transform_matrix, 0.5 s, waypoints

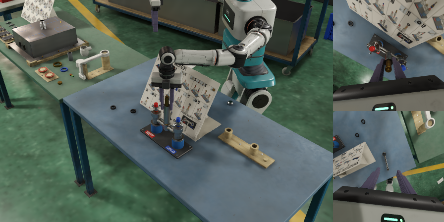R 538 -41 344, 0 0 -100, 0 -100 0, 62. L 550 491 196, 0 0 -100, -97 25 0, 29. Base. Camera 739 1784 1168, -11 -79 -61, -99 14 0
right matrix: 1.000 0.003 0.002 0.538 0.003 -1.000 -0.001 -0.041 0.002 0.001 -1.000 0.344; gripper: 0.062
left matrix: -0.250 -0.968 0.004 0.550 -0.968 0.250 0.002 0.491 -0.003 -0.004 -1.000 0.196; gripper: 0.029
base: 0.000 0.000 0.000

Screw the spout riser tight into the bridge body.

right matrix: 1.000 0.003 0.002 0.538 0.003 -1.000 0.000 -0.041 0.002 0.000 -1.000 0.344
left matrix: -0.992 -0.128 -0.002 0.549 -0.128 0.992 0.002 0.490 0.002 0.003 -1.000 0.195; gripper: 0.018
